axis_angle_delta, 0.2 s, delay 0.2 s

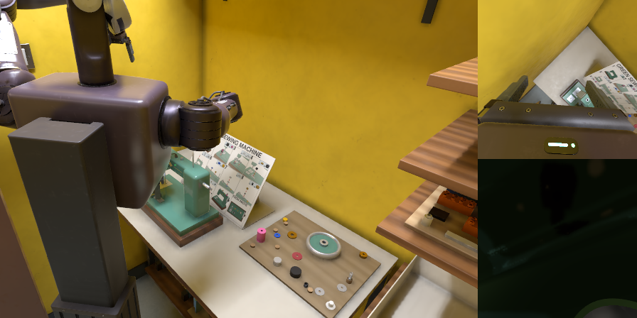R 383 17 90, 1 -1 -100, -87 -49 0, 32. L 601 216 553, 38 -1 -92, -1 -100 1, 110. Base. Camera -601 -372 822, 87 7 -48, 11 -99 6

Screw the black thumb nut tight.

right position: 0.0 -0.1 0.8; rotation: -0.44 0.08 0.89 1.7
left position: 0.0 0.0 0.0
base: 0.0 0.0 0.0
